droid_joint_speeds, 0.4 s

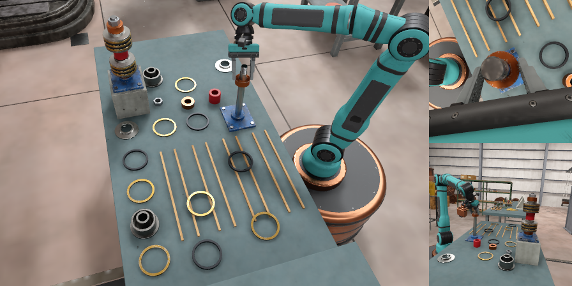R joints 40 -12 114 28 93 62, 447 -183 232, 13 51 -85, 97 -25 0, 56. Camera 890 746 1111, -22 -58 -79, -95 30 4

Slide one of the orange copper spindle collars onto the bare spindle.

[0.13, 0.17, 0.31, 0.27, -0.13, -0.36, 0.62]
